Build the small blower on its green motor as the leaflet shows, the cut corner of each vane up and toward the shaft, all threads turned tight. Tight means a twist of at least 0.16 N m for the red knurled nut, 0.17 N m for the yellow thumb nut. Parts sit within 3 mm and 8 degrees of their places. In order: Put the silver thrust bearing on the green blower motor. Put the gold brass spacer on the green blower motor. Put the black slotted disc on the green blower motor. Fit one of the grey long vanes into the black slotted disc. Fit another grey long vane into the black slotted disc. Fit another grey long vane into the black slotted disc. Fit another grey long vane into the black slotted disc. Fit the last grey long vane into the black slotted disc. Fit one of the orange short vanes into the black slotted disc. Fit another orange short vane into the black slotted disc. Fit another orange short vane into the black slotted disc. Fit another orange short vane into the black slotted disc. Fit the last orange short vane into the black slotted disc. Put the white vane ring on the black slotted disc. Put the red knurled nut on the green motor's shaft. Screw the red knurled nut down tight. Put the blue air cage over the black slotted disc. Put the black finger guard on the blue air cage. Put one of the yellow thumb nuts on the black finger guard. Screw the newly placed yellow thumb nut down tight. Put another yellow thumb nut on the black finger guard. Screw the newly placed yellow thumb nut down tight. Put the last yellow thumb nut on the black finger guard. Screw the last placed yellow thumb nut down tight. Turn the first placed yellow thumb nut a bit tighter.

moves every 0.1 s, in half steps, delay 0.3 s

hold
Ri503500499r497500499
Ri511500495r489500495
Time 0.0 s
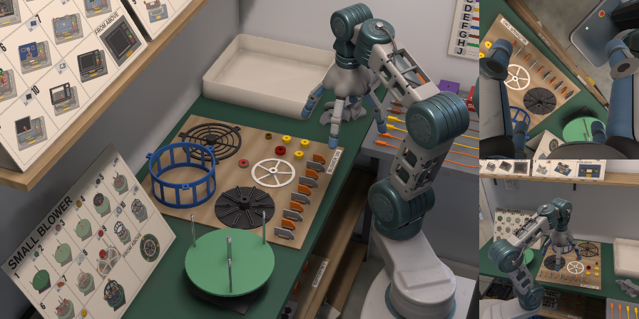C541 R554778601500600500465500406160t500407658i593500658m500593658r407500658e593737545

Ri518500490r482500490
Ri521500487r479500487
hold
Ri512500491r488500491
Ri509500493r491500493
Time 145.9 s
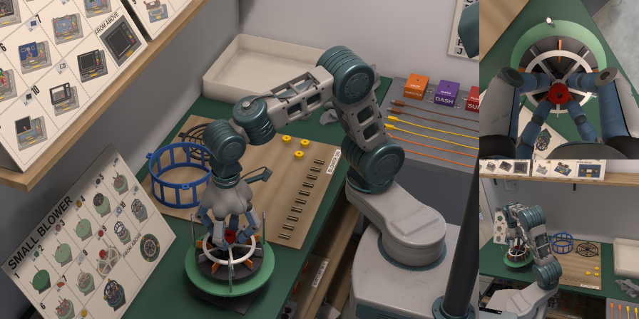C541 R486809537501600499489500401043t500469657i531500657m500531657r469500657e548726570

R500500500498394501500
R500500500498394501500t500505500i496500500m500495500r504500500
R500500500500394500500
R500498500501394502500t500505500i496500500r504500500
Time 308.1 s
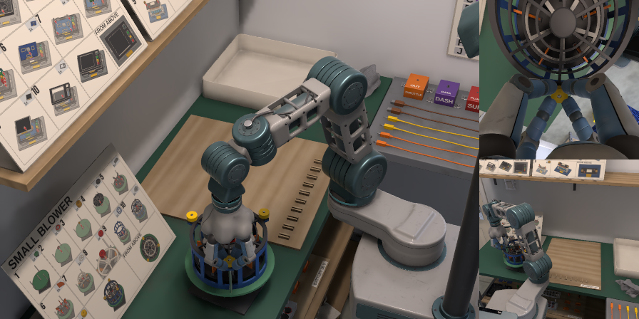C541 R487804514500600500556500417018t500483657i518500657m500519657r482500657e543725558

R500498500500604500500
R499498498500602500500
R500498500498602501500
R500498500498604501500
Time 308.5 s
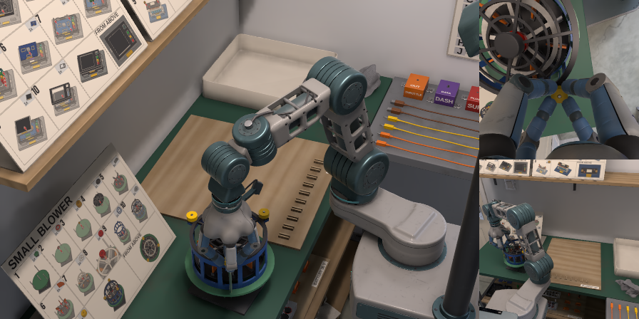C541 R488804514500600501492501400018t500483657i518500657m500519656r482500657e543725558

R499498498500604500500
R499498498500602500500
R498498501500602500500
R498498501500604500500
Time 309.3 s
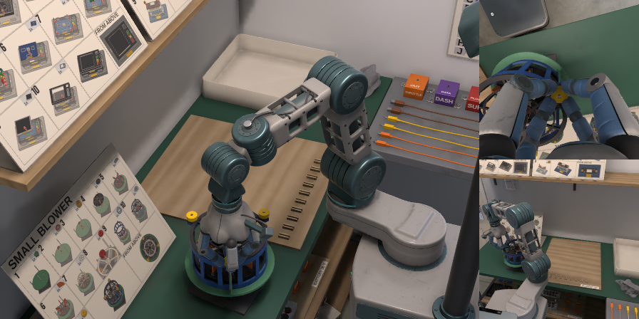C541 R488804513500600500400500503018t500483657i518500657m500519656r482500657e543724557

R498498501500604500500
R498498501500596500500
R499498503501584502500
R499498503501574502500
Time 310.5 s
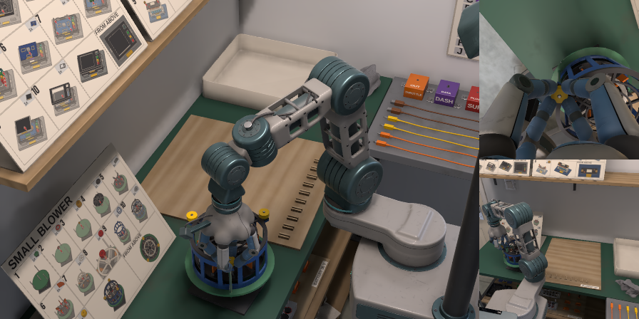C541 R487804513500600500537500593017t500483657i518500657m500519656r482500657e544723556

R501498502500530500500
hold
hold
Rt500513494i481500490m500482491r519500490
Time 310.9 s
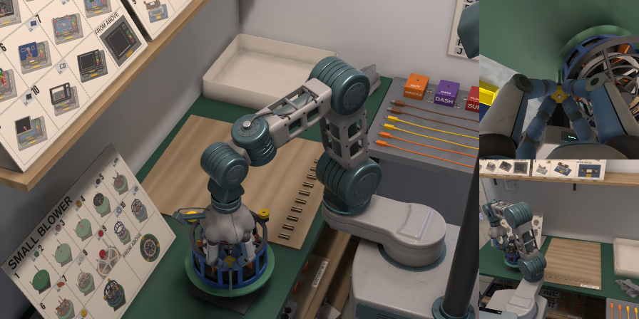C541 R487804513500600500564500577017t500483657i518500657m500519656r482500657e544723555

Rt500505498i493500497m500493497r507500497
Rt500499500i501500500m500501500r499500500
R501498502t500497500i503500500m500503500r497500500
Rt500496500i504500500m500505500r495500500
Rt500491499i508500499m500509500r492500499
Ri506500500m500505500r494500500
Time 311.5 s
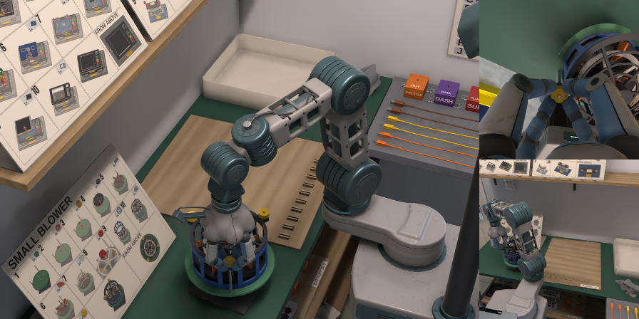C541 R487804513500600500565500576022t500480658i520500658m500521657r480500658e544723555

Rt500496500
hold
hold
R500500500500456500500m500500501
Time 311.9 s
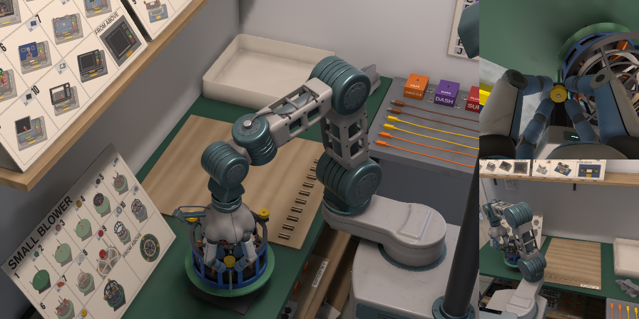C541 R487804514500600500565500576036t500472657i527500657m500527657r473500657e544723556

R500500500500410500500
R500498500500392500500
R500498500500392500500
R500500500500392500500
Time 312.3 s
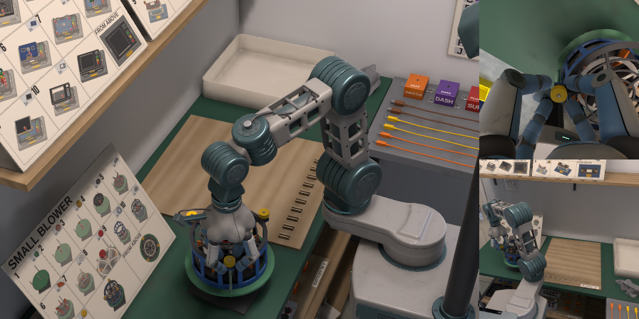C541 R487804513500600500528500596036t500472658i527500657m500527658r473500657e544723556

R500502500500392500500
R500500500499392498500
R500500500499392498500
R500500500500392500500
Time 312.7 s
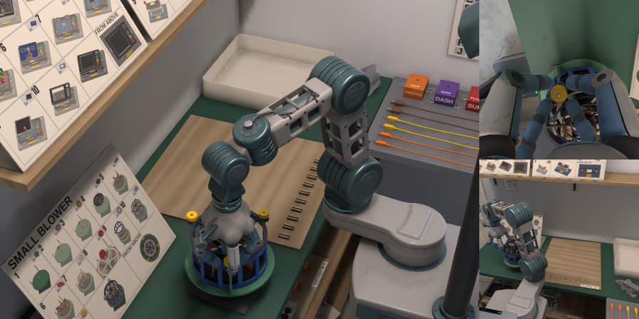C541 R487804513500600500459500591036t500472658i527500657m500527658r473500657e544723556

R500498500500392500500
R500498500500390500500
R500500500500390500500t500505500i496500500m500494500r504500500
R501502502500392500500
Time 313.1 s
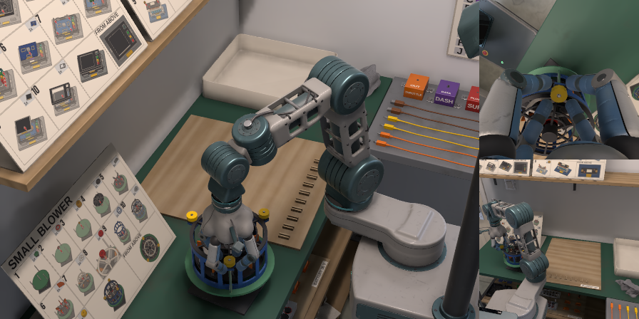C541 R487803513500600500406500534036t500472658i527500657m500527658r473500657e543724557

R500500500500400500500t500505500i495500500m500494500r505500500
R500500500500436500500t500505500i495500500m500494500r505500500
Rt500505500i495500500m500494500r505500500
Rt500501499i495500500m500499499r505500500
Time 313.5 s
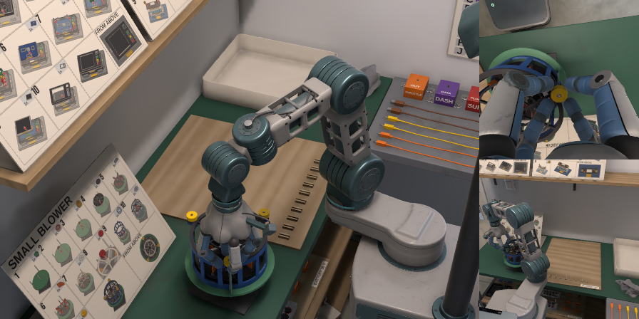C541 R488804513500600500410500457026t500477658i523500657m500522658r476500657e543724557

Rt500504498i496500498m500494497r504500498
R500500500500506500500t500510495i488500493m500485492r512500493
R500500500500528500500t500515492i479500488m500476487r520500488
R500498500500554500500t500516492i477500487m500474486r523500487
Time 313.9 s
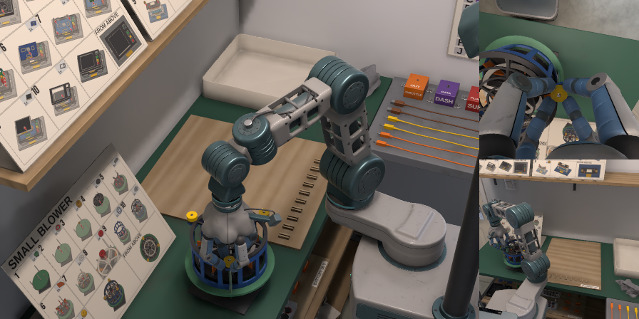C541 R487804513500600500415500448022t500479658i520500658m500520658r480500658e543724557

R500498500500568500500e497504504
R500498500500570500500
R501498502500570500500m500477487
R500498500500570500500
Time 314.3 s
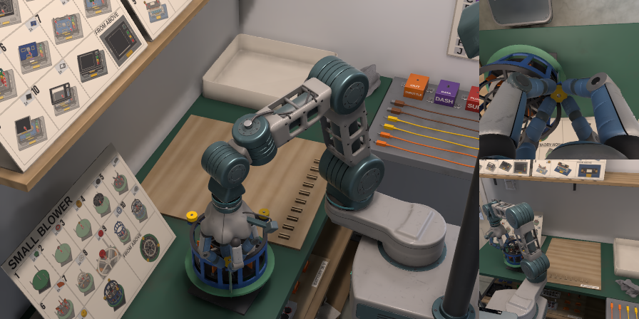C541 R487804513500600500402500478018t500481657i518500656m500518657r481500656e543724557

R500498500500570500500
R501498502500568500500
R500498500500552500500
R500498500500536500500
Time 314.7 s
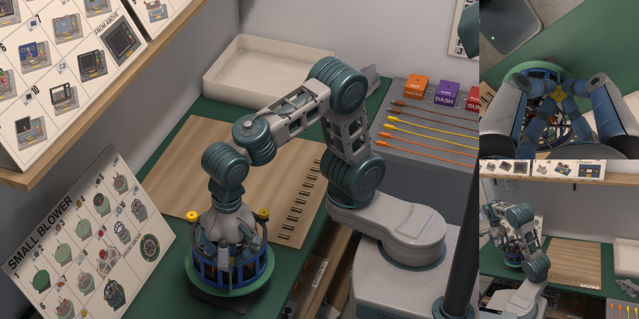C541 R487804513500600500406500534017t500482657i518500656m500518657r482500656e543724557

R500498500500528500500
R500500500500490500500
hold
hold
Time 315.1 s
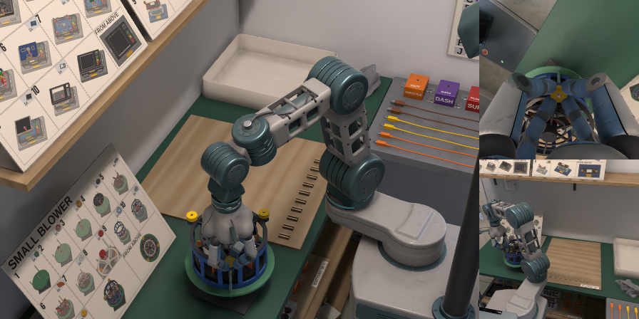C541 R487804513500600500416500555017t500482657i518500656m500518657r481500656e543724557

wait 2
Rt500507497i489500495m500487494r511500495
Rt500500499i499500500m500499500r499500500
Rt500498500i502500500m500502500r498500500
Rt500496500i504500500m500504500r496500500
Rt500493500i507500500m500508499r494500500
Rt500493500i507500500m500508499r493500500
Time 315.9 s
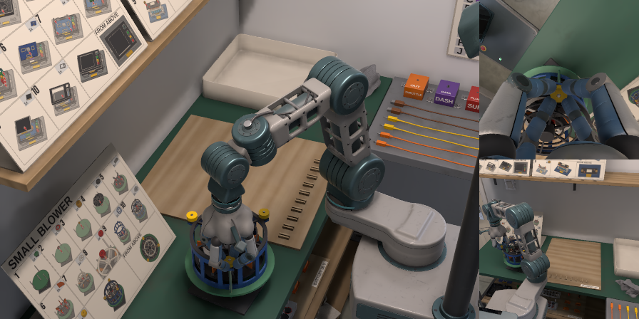C541 R487804513500600500412500547020t500480657i519500657m500519658r480500657e543724557

Rt500496501m500505500r496500501
hold
R501488502
R501470502500498500500i500500501
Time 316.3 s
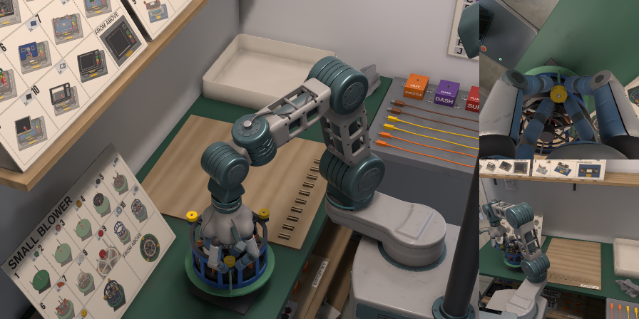C541 R487804513500600500412500547035t500473657i526500657m500527657r474500657e543724557

R505444509500480500500
R513418523500448500500
R524408546500418500500
R535420570500398500500
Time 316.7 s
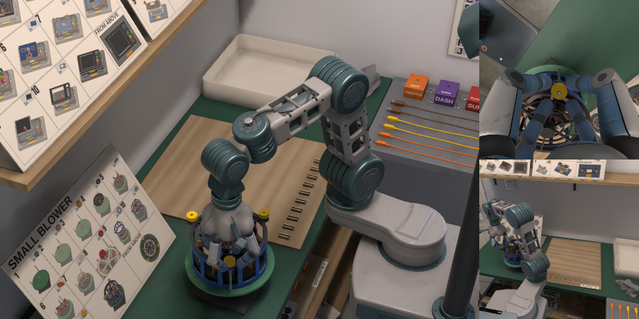C541 R488799514500600500411500545036t500472658i527500657m500528658r473500658e545724558

R542444584502390499500
R547470593502390499500
R548496594502394499500
R547520593502396499500
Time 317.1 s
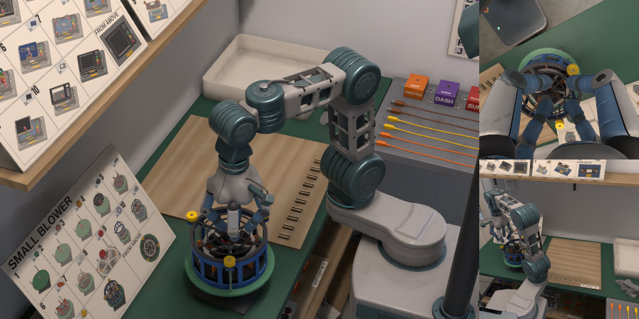C541 R493782525499600499401499484036t500473658i527500658m500528658r473500658e555722568

R538548575502404499500
R526574550502416499500
R514578529502440499500
R507562512503472501500
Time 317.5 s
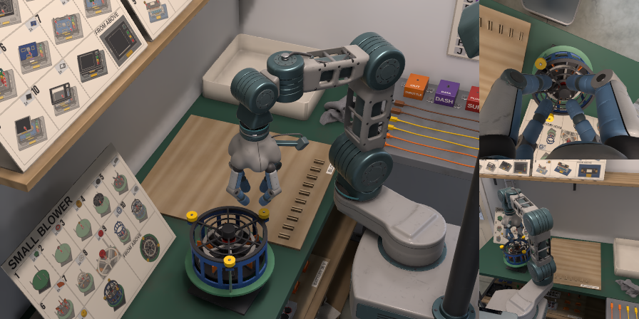C541 R503783544499600499441499419036t500473658i527500658m500528658r473500658e569722579

R502538503
hold
R499502498500500500500
hold
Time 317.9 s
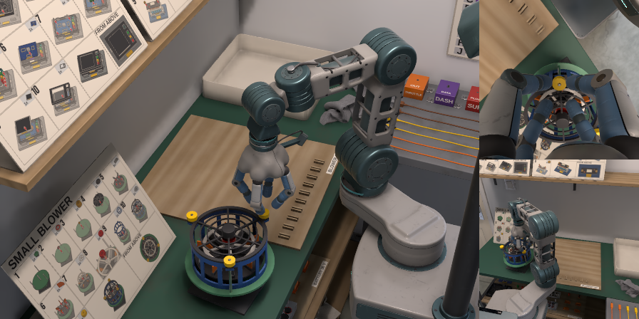C541 R506797550500600500473500404036t500473658i527500658m500528658r473500658e571722581

R500500500
R500506500500492500500
R500514500500480500500
R502520499500470500500
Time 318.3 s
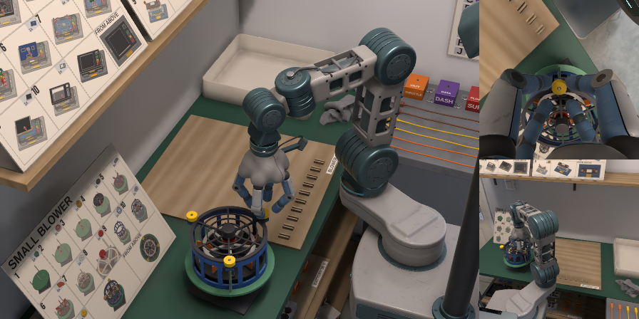C541 R506799550500600500474500403036t500473658i527500658m500528658r473500658e570722581

R502524499500468500500
R500518500500474500500
R500508500
hold
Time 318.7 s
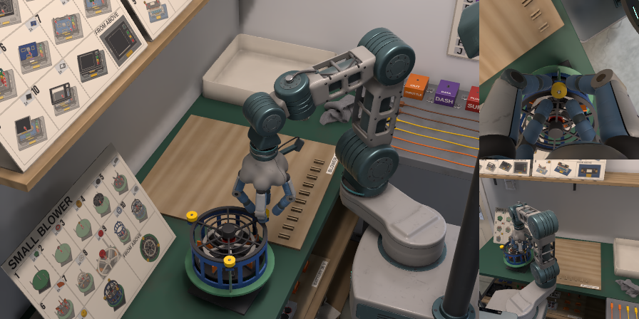C541 R506802550500600500492500400036t500473658i527500658m500528658r473500658e570722580

hold
hold
Rt500506500i494500500m500495500r506500500
hold
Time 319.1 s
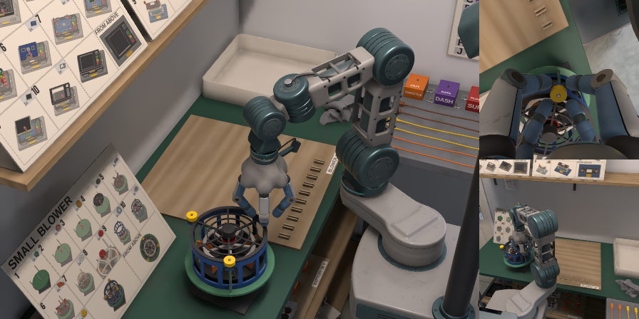C541 R506803549500600500497500400036t500473658i527500658m500527658r473500658e569722580

Rt500506500i494500500m500495500r506500500
Rt500506500i494500500m500495500r506500500
Rt500506500i494500500m500495500r503500500
Rt500500499i499500499m500495500r501500499
Rt500505498i493500497m500495498r508500497
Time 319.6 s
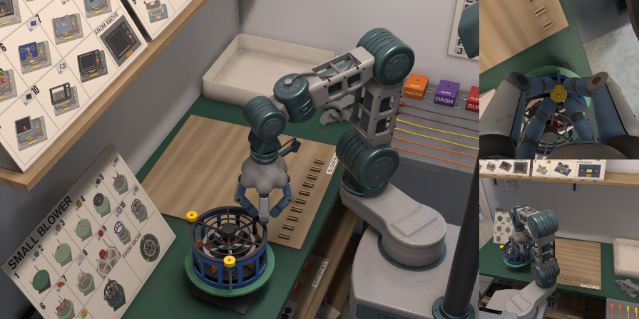C541 R506803550500600500497500400024t500479658i521500658m500522658r479500658e569722580

Rt500511494i484500492m500486493r517500492
Rt500517491i476500487m500479487r525500487
Rt500518490i475500485m500477486r526500485
Rt500517491
Ri476500486
hold
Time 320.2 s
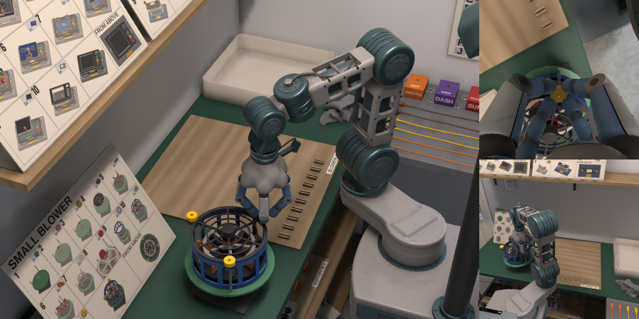C541 R506804550500600500497500400019t500481657i518500657m500519657r480500658e569722580

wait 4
R499498498
hold
hold
R499498498500534500500
R499498498500568500500
R499498498500584500500
R500498500500584500500
R500498500500584500500
R502498499500584500500
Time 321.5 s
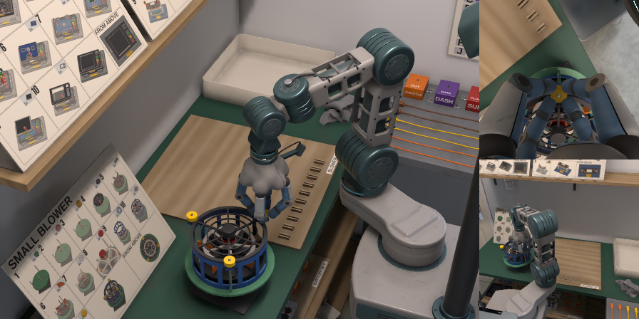C541 R506804549500600500466500406018t500481657i518500657m500519657r481500658e569722580

R500498500500580500500
R500498500500574500500e498498505
R500498500498572501500
R500498500498572501500
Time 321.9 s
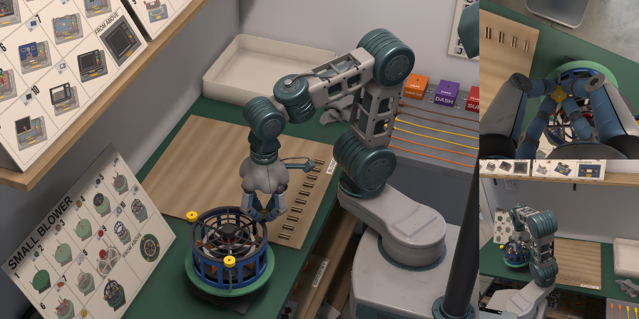C541 R506804549500600500418500443018t500482657i518500657m500519657r481500657e570722580

R500498500500572500500
R500498500500568500500
R500498500500552500500
R500498500500536500500
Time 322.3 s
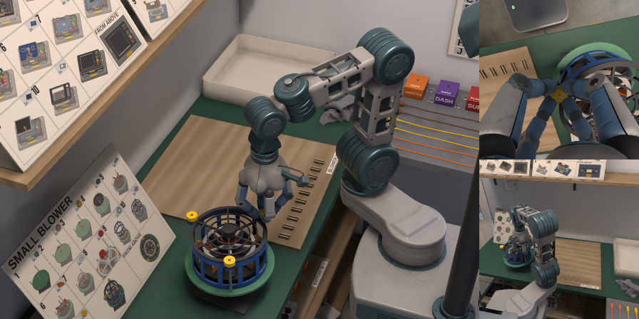C541 R506804549500600500400500492017t500482657i517500657m500518657r481500657e570722580

R500498500500528500500t500515493i477499486m499478487r525499486
R500498500500526500500
R500500500500494500500
hold
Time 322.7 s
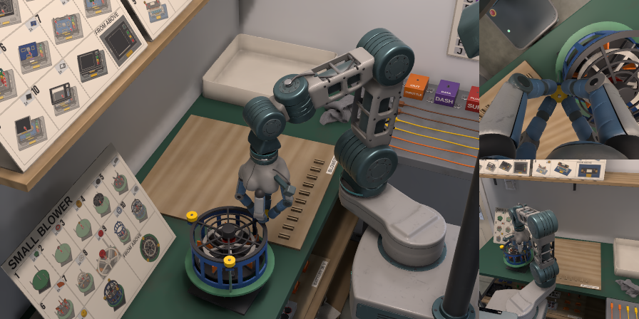C541 R506804549500600500403500526017t500482657i518500657m500519657r481500657e570722580

hold
hold
hold
Rt500509496i485500493m499486493r515500493
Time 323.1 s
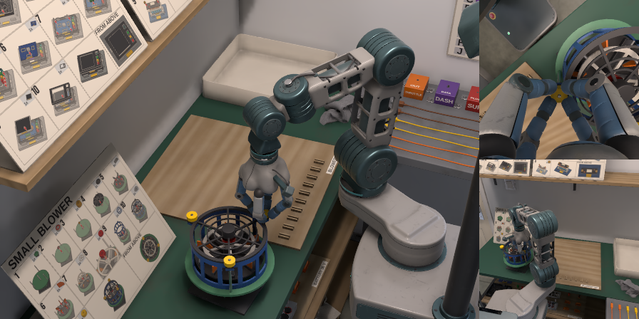C541 R506804549500600500403500525018t500482657i518500657m500519657r481500658e570722580

Rt500502499i497500499m500498499r503500499
Rt500498500i502500500m500502500r498500500
R500500500500500500500t500496500i504500500m500504500r496500500
Rt500492500i508500500m500507500r493500500
Rt500492500i508500499m500508500r493500499
Rt500495500i505500500m500504500r495500500
Rr498500500
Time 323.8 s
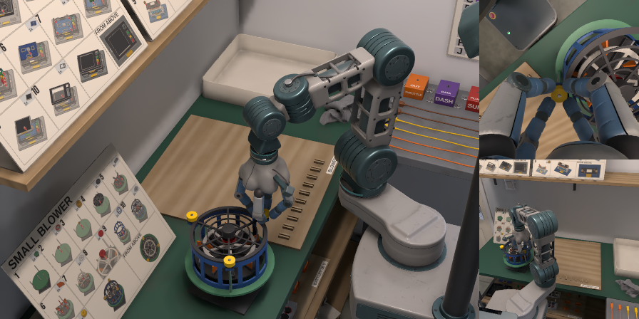C541 R506804549500600500403500525027t500477657i522500658m500523657r477500658e570722580

R500496500
R500484500
R503466501
R506448499
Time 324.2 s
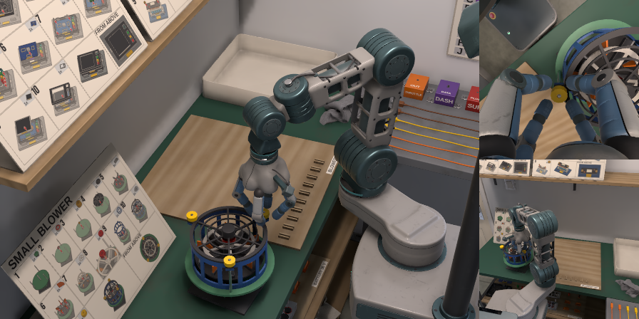C541 R506803549500600500403500525036t500473657i527500657m500527657r472500658e570722580

R517438497
R537440496
R554444495
R564448496
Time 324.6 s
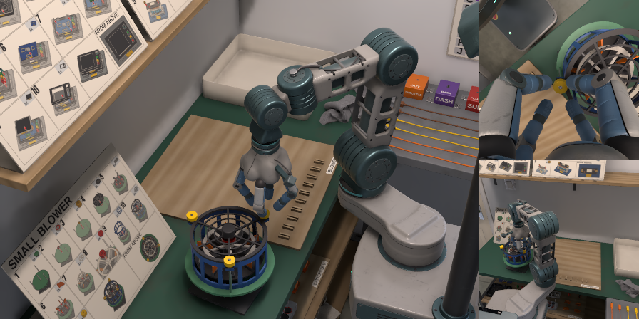C541 R508793549500600500403500525036t500473657i527500658m500527657r472500658e573723581

R560456496
R544470496
R526482497e512510505
R512492500
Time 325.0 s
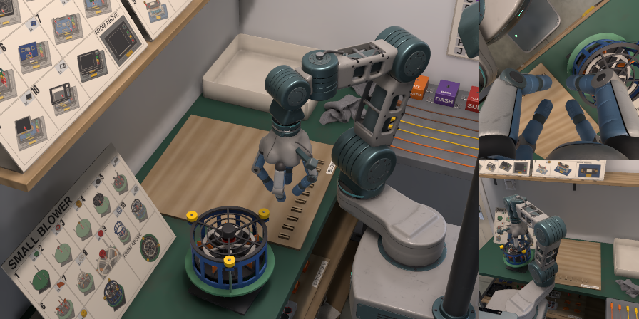C541 R520782548499600500403499525036t500473657i527500658m500527657r472500658e580725588

R502498499
hold
R500500500
hold
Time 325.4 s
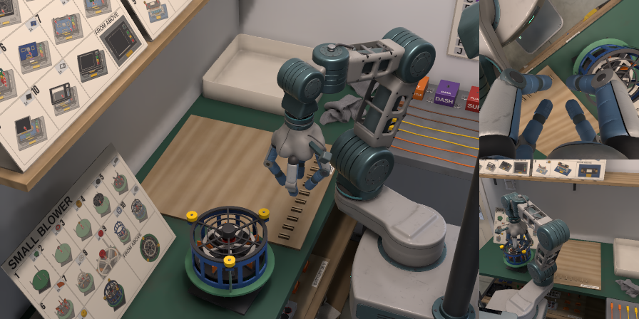C541 R524780548500600500403500525036t500473657i527500658m500527657r472500658e582727589

hold
hold
hold
hold
